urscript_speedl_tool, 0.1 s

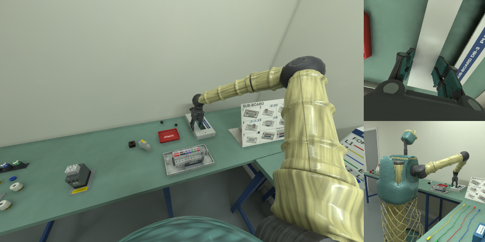R 112 621 707, 0 100 -1, 96 0 28, 51. Base. Camera 675, 0 62 78, 100 0 0

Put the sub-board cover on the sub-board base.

speedl(in_tool([0.003, -0.001, -0.098, 0.00, 0.00, 0.00]), a=5)
rq_move(162)
set_base([0.000, 0.000, 0.00])
